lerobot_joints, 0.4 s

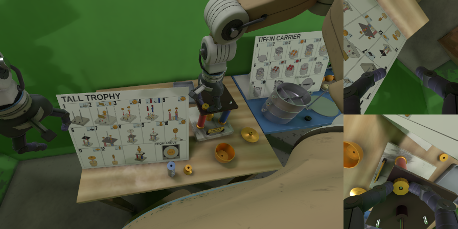R joints 113 43 -121 119 -73 4 153, 346 -321 177, 2 -8 -100, 99 17 1, 20, tips 0 -18 145, 0 18 146. L joints 125 8 -114 107 -70 17 125, 394 139 270, 19 10 -98, -50 87 -1, 45, tips 0 31 146, 0 -30 146. Torso joints 513. Base. Camera 85 -37 623, 52 -28 -81, -48 -88 0
{"right_j1.pos": 113.3, "right_j2.pos": 42.7, "right_j3.pos": -120.7, "right_j4.pos": 119.3, "right_j5.pos": -73.2, "right_j6.pos": 4.2, "right_j7.pos": 153.3, "right_grip.pos": 16, "right_thumb_x.pos": 0.0, "right_thumb_y.pos": -18.4, "right_thumb_z.pos": 145.3, "right_index_x.pos": 0.0, "right_index_y.pos": 18.4, "right_index_z.pos": 146.4, "left_j1.pos": 125.5, "left_j2.pos": 8.1, "left_j3.pos": -113.8, "left_j4.pos": 106.7, "left_j5.pos": -70.0, "left_j6.pos": 17.3, "left_j7.pos": 125.3, "left_grip.pos": 36, "left_thumb_x.pos": 0.0, "left_thumb_y.pos": 31.3, "left_thumb_z.pos": 146.4, "left_index_x.pos": 0.0, "left_index_y.pos": -30.3, "left_index_z.pos": 146.5, "t1.pos": 513.0, "forward.pos": 0.0, "left.pos": 0.0, "turn_left.pos": 0.0}

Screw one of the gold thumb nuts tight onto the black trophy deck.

{"right_j1.pos": 113.4, "right_j2.pos": 43.0, "right_j3.pos": -120.7, "right_j4.pos": 119.4, "right_j5.pos": -73.2, "right_j6.pos": 4.2, "right_j7.pos": 153.2, "right_grip.pos": 21, "right_thumb_x.pos": 0.0, "right_thumb_y.pos": -21.7, "right_thumb_z.pos": 145.4, "right_index_x.pos": 0.0, "right_index_y.pos": 21.7, "right_index_z.pos": 146.6, "left_j1.pos": 125.5, "left_j2.pos": 8.1, "left_j3.pos": -113.8, "left_j4.pos": 106.7, "left_j5.pos": -70.0, "left_j6.pos": 17.3, "left_j7.pos": 125.3, "left_grip.pos": 36, "left_thumb_x.pos": 0.0, "left_thumb_y.pos": 31.3, "left_thumb_z.pos": 146.4, "left_index_x.pos": 0.0, "left_index_y.pos": -30.6, "left_index_z.pos": 146.5, "t1.pos": 513.0, "forward.pos": 0.0, "left.pos": 0.0, "turn_left.pos": 0.0}
